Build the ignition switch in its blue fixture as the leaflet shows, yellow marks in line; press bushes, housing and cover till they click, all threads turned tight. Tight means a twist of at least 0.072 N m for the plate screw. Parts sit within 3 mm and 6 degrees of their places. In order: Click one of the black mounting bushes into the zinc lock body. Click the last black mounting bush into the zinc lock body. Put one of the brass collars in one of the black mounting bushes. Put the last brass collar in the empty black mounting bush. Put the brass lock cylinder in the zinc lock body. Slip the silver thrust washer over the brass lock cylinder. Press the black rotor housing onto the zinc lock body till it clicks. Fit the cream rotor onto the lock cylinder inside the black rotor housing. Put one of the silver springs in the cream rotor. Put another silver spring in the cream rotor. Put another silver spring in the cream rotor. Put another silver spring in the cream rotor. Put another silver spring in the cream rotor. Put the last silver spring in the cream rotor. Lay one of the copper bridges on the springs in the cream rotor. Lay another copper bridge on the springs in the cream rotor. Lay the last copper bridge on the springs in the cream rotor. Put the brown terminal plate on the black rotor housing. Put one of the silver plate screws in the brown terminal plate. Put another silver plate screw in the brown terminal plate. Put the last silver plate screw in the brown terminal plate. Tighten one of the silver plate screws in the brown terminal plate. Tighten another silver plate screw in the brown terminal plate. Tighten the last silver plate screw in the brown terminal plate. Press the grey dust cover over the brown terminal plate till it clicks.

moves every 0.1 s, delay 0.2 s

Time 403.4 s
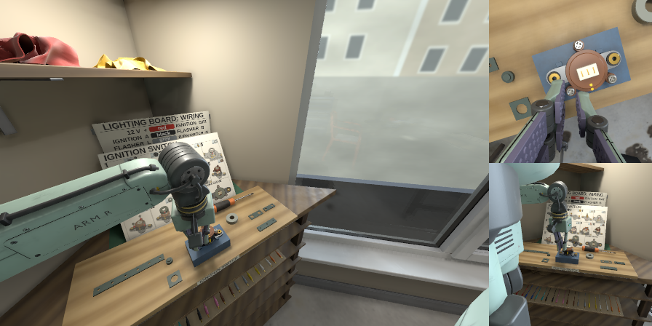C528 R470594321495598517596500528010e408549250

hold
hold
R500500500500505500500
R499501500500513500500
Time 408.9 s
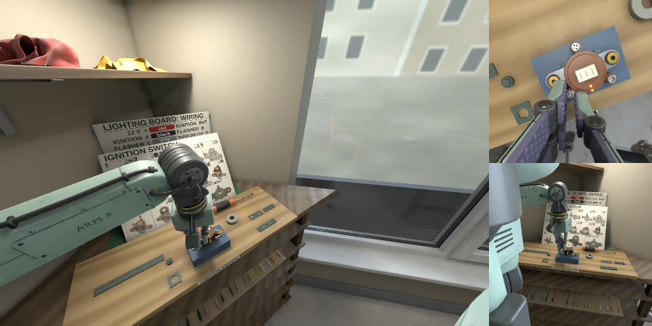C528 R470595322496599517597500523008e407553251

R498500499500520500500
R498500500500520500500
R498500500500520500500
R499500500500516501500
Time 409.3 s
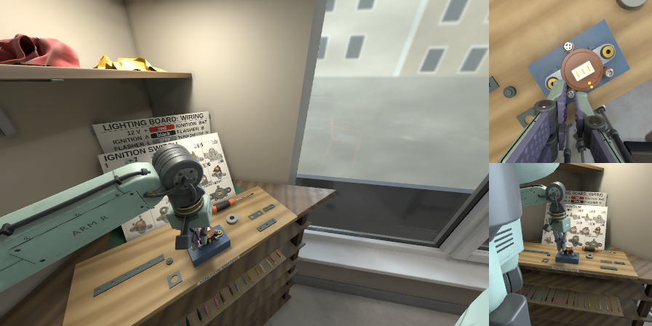C528 R469595321499598517600500503008e405558252

R499500500500508501500
R500500500
hold
hold
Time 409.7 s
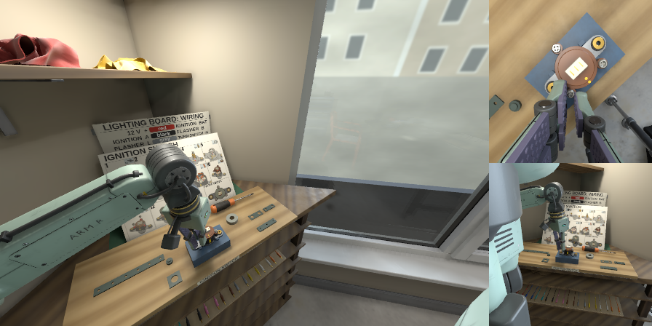C528 R469595321503598517598501482008e404563253

hold
R500500500500500500510
R500500500500500500505
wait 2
R500496500
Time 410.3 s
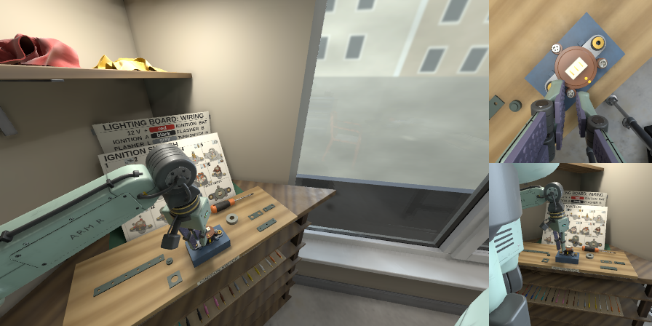C528 R469595321503598517598501481013e404563253

R500488500e502492499
R502484501499505500500e503491504
R504486503496512501500e504490511
R509492506493523502500e508483517
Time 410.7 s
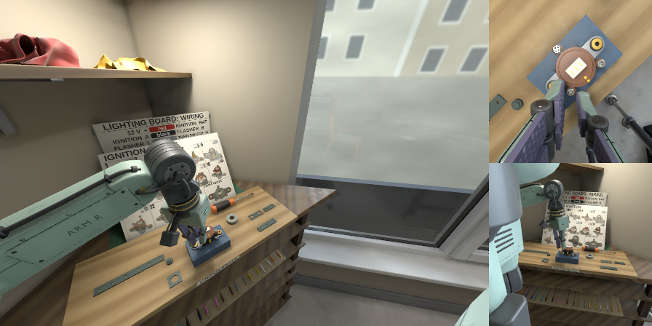C528 R469592321503598517598501481013e404562253

R513497509491535504500e511486530
R516499511490544506500e515486539
R516500512490547509500e519483542
R516501512491547511500e521485542
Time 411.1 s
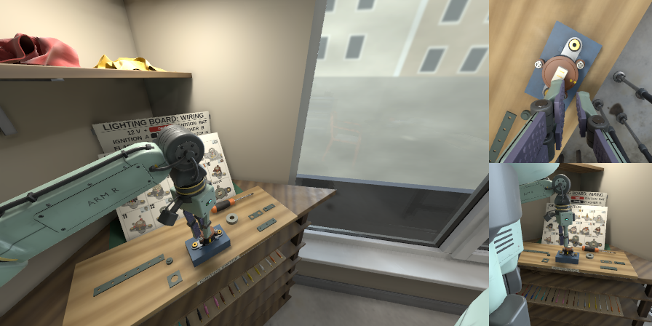C528 R473589324503600506584500446013e407556260

R515502512493545511500e520494542
R512505511496537509500e517495531
R508507507498526507500e512488513
R505506503499515504500e508486502
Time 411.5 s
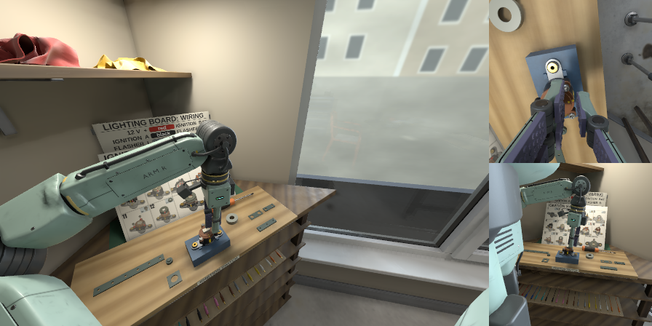C528 R479590329489599496534500406013e415551278

hold
hold
hold
hold
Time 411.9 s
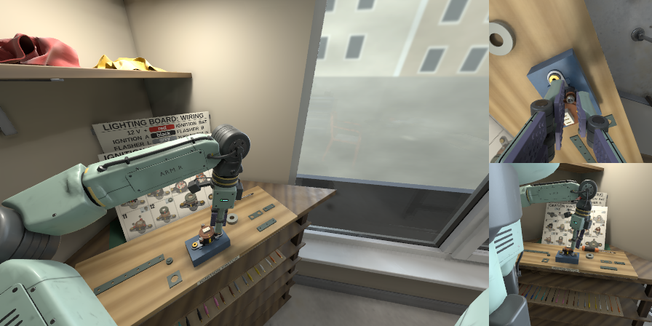C528 R481592331483598497516499401013e419547281

R500503500501498500500
R500506501501496500500
R500508501500496500500
R501507501500497500500
R501505500
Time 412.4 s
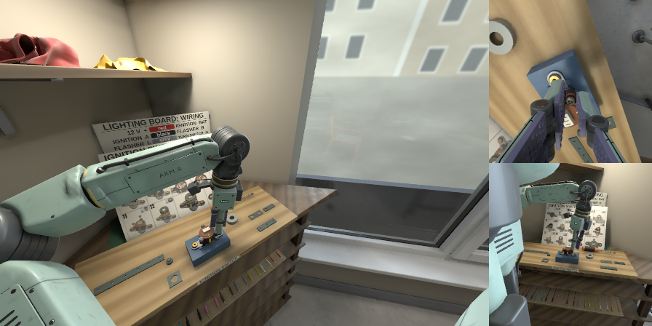C528 R481593331483599497518500402013e419548281

R500502499500502500495
R500501498500516500500
R500500497500532500500e494514501
R499500496500544500500e493507492
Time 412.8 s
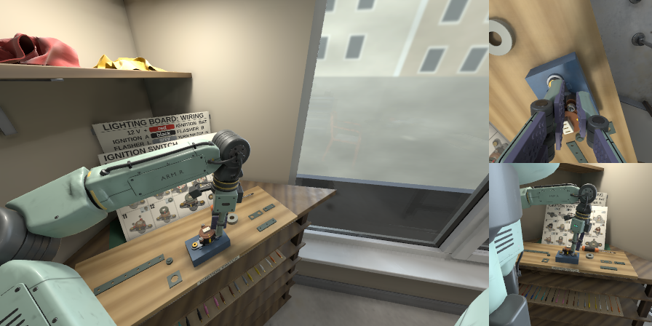C528 R481595331483599497520500402012e418548281

R499500496500548500500e491506488
R498500496500548500500e491504484
R498500497500543500504e491505485
R499500500500511500500
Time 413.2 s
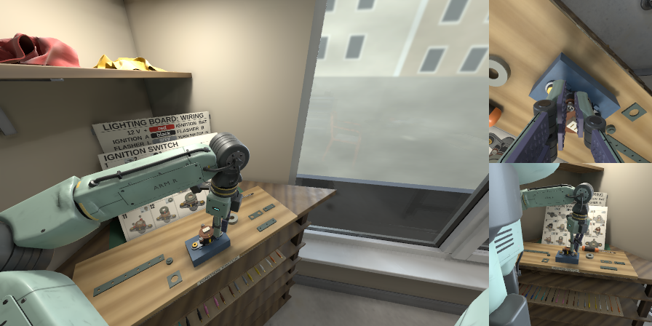C528 R481595329484598506467500406009e415552279

R501500503500475500500e509481501
R503500504499455500500
R502500503500451500500
R500500504500450500500e511488509
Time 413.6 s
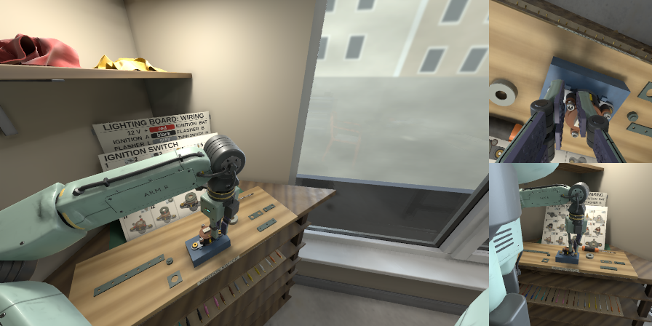C528 R481595329485599509450501413013e415550275

R500500504500457500495e508494508
R500500501500489500500e501504505
R500500497500525500500
R500500495500546500500e488523500
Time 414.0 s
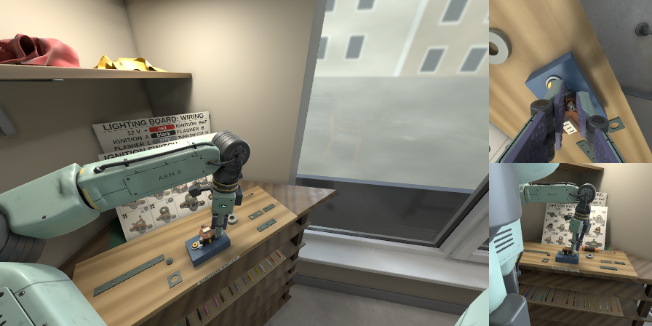C528 R481595331483599497514500401012e419544278

R499500496500550500500e487525498
R498500497500550500500e488514489
R498500497500542500504e490508487
R499500499500510500500
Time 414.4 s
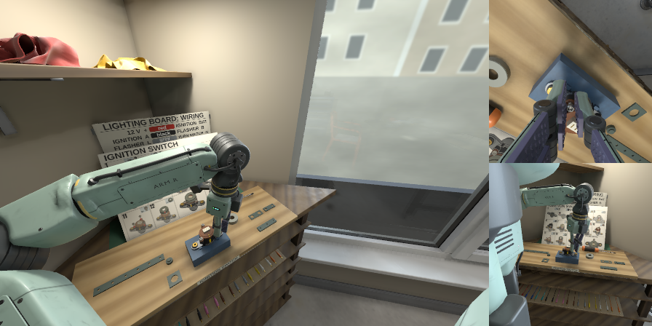C528 R481595329484598506466500406008e416551278

R501500502500475500500e509481500
R502500504500455500500
R502500504500450500500
R501500504500450500500e511489510
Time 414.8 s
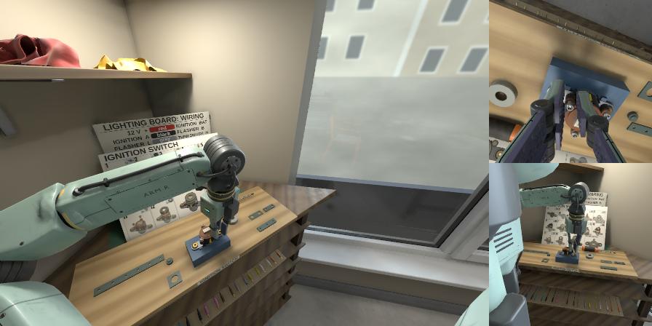C528 R481595329485599509449500414013e415550275

R500500504500456500495e508494509
R500500501500490500500e500504505
R500500498500525500500
R500500496500545500500e488523500
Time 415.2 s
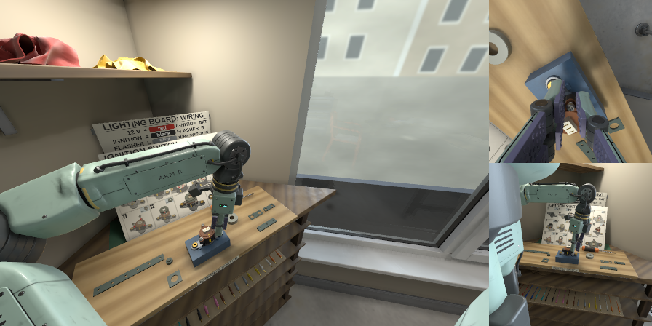C528 R481595331483599498514500401012e419544278

R499500496500549500500e487525498
R498500496500550500500e488515489
R498500497500543500504e490509487
R499500499500511500500
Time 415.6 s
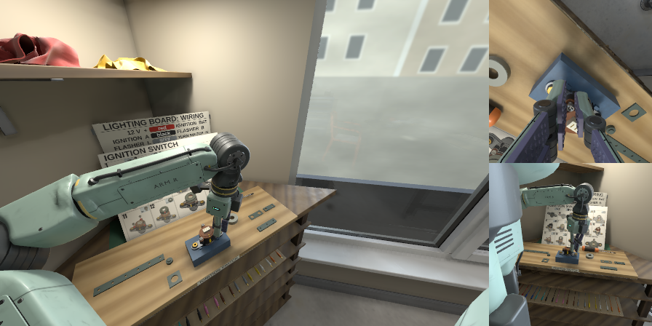C528 R481595329484598506467500406009e416551278

R502500502500475500500e509481500
R502500504500455500500
R502499504500450500500
R501500504500450500500e511488510
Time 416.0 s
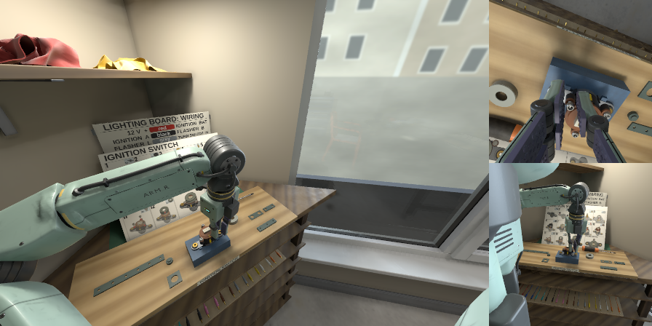C528 R481595329485599509449500414013e415550275

R500500504500457500495e508493509
R500500501500489500500e500504505
R499500498500525500500
R500500495500546500500e488524500
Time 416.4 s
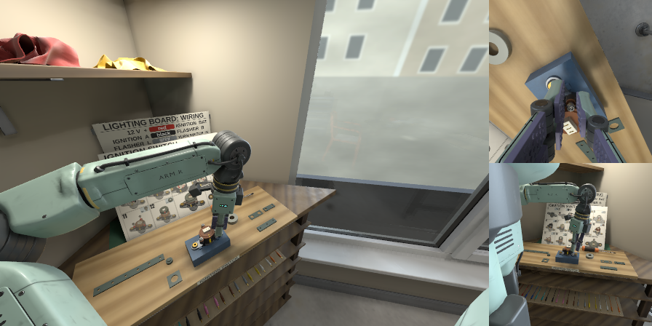C528 R481595331483598498514500401011e420543278

R499500496500550500500e487525498
R498500496500550500500e488514489
R498500497500543500504e490509487
R499500499500510500500
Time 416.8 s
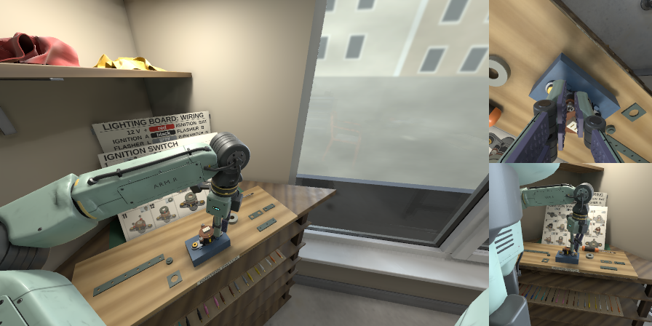C528 R481595329484598506467500406008e416551278

R502500502500475500500e509481500
R502500504499455500500
R502500504499451500500
R500500504500450500500e511488510
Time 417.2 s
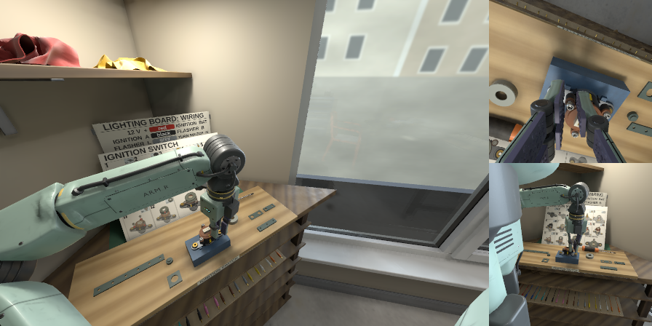C528 R481595329485599509450501414013e415550275

R500500504500457500495e507493508
R500500501500489500500
R500500498500525500500
R500500495501546500500e488524499
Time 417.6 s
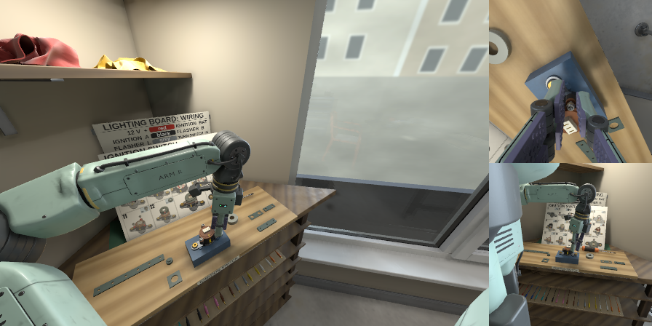C528 R481595331483599497515500401012e419543278

R499500496501549500500e487525497
R498500496500549500500e488515489
R498500497500542500504e491509488
R499500499500511500500
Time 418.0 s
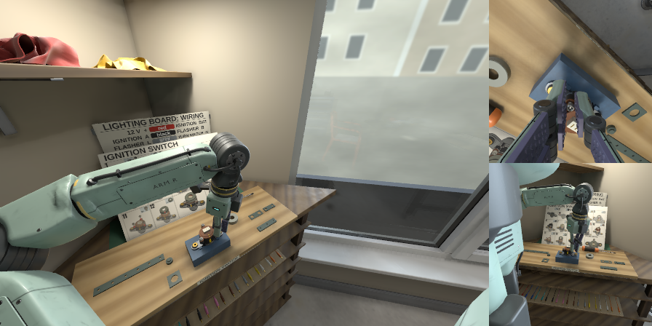C528 R481595329484598506466501406009e416551278

R501500502500476500500e509480500
R502500504499455500500
R502500504499451500500
R501500504500454500500e510491510
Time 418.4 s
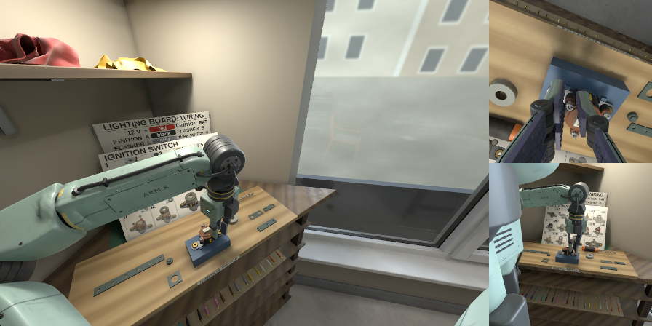C528 R481595329484598508457500410013e416547276

R500500504500459500500
R500500502500475500500
hold
hold
